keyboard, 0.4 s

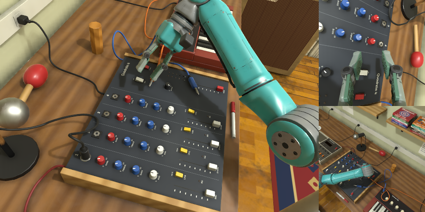R 21 434 479, -50 75 -44, -84 -55 1, 36. Camera 576, 9 77 63, 99 -12 0

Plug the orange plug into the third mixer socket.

> d16 f11 w47 k21 e23 l17
